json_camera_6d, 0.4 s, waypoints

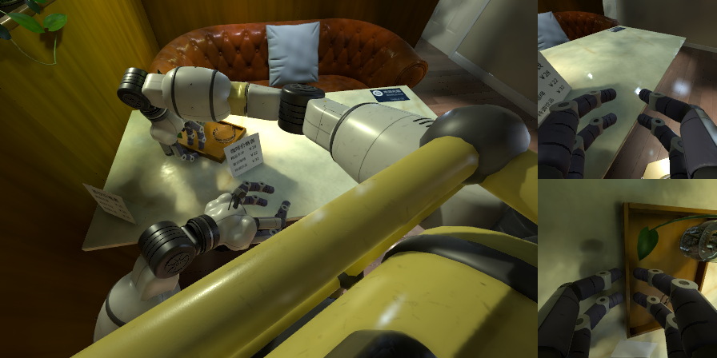R -339 -136 907, 12 37 92, 41 -86 29, 23, tips 29 -24 234, 29 25 235, -29 25 235, -29 -23 235. L 12 82 667, 65 -17 74, 66 61 -44, 45, tips 29 36 235, 29 -36 234, -29 -36 234, -29 36 234. Camera 688, 0 -58 -81
{"right": {"position": [-0.339, -0.136, 0.907], "rotation": [-0.903, -0.346, 0.254, 0.413, -0.863, 0.291], "gripper": 0.023, "thumb": [0.029, -0.024, 0.234], "index": [0.029, 0.025, 0.235], "middle": [-0.029, 0.025, 0.235], "ring": [-0.029, -0.023, 0.235]}, "left": {"position": [0.012, 0.082, 0.667], "rotation": [0.374, -0.776, -0.507, 0.664, 0.606, -0.437], "gripper": 0.045, "thumb": [0.029, 0.036, 0.235], "index": [0.029, -0.036, 0.234], "middle": [-0.029, -0.036, 0.234], "ring": [-0.029, 0.036, 0.234]}}

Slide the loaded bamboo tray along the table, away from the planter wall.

{"right": {"position": [-0.339, -0.135, 0.908], "rotation": [-0.905, -0.344, 0.249, 0.410, -0.862, 0.299], "gripper": 0.018, "thumb": [0.029, -0.021, 0.235], "index": [0.029, 0.021, 0.235], "middle": [-0.029, 0.020, 0.235], "ring": [-0.029, -0.020, 0.235]}, "left": {"position": [0.012, 0.082, 0.668], "rotation": [0.375, -0.777, -0.506, 0.665, 0.606, -0.437], "gripper": 0.046, "thumb": [0.029, 0.036, 0.235], "index": [0.029, -0.036, 0.235], "middle": [-0.029, -0.036, 0.235], "ring": [-0.029, 0.036, 0.235]}}
